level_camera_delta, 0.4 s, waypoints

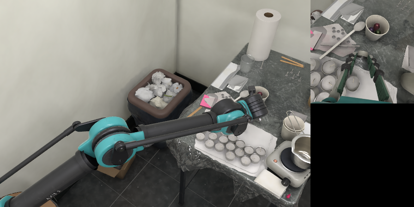R 353 963 776, 20 81 55, 94 1 -34, 35. Camera 993, -3 75 66, 100 4 0

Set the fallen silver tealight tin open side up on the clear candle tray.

R502463486469474484496
